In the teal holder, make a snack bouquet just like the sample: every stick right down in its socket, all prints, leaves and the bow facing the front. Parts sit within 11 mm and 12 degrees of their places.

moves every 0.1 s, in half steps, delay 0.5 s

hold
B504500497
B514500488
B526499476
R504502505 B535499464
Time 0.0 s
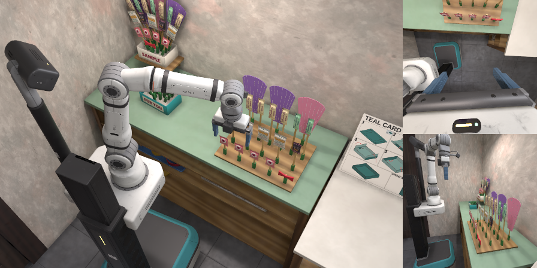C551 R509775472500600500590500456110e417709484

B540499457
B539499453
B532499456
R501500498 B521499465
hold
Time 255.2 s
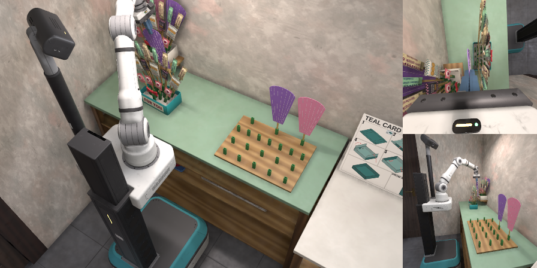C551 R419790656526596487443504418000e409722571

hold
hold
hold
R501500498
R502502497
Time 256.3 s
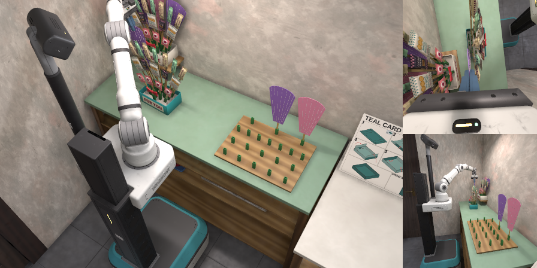C551 R398792665525595482439501421000e400737584

R504512498
R504510498
R504510498
R502510497
R502510497
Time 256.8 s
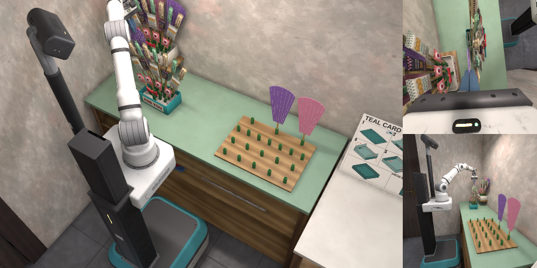C551 R399794664525595482439501421000e400735583

R503510499
R504510498
R504512498
R504510498
R504510498
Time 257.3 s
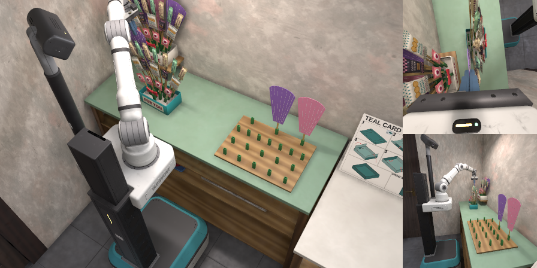C551 R400798664525595482439501421000e401734583

R502510497
R502510497
R501510498
R503510499
R503508499
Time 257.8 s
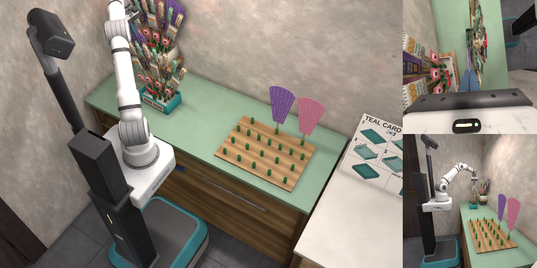C551 R401800663525595482439501421000e401734582

R502506497
R502510497
R500500500
hold
hold
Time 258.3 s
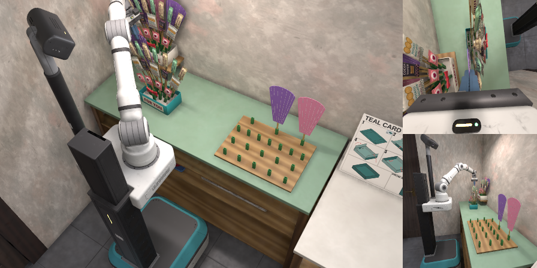C551 R401803663525595482439501421000e401734582

hold
R500500500
hold
R500500500500500500513
hold
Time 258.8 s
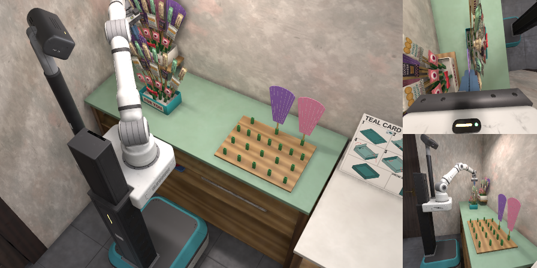C551 R401803663525595482439501421000e401734582

hold
hold
hold
hold
hold
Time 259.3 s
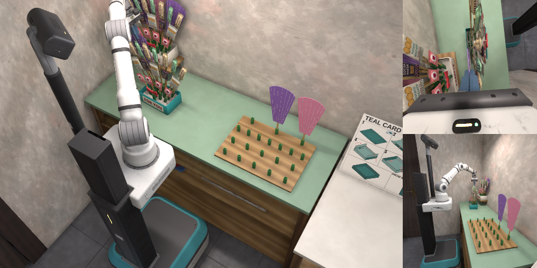C551 R401803663525595482439501421000e401734582

hold
R496484502
R493470505
R495460504
R503458499500500500509
R524456486
R544460472
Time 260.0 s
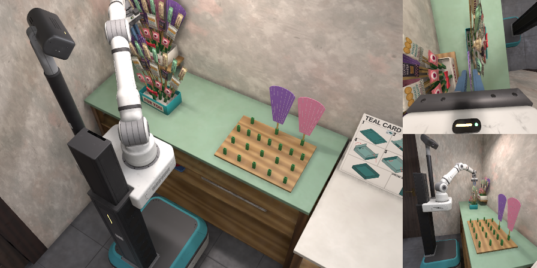C551 R401803663525595482439501421013e401734582

R569468457498500499500
R586478448
R596490442
R597496441500498500500
R597502441
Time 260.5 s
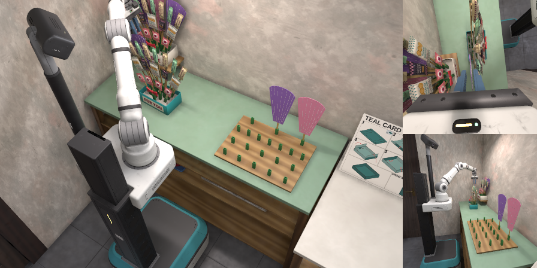C551 R404793662525595482439501421020e402732581

R597504441
R597504441
R597504441498498499500
R597504441
R596506442
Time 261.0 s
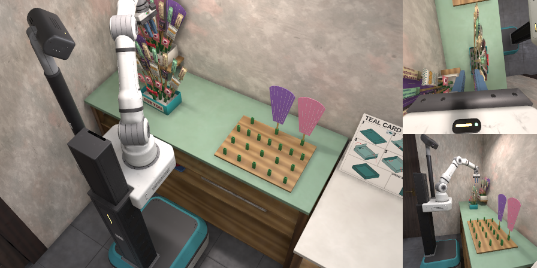C551 R427789648525595482440500420022e412719568

R596504442
R597504441
R597504441499498497500
R597506441
R596504443
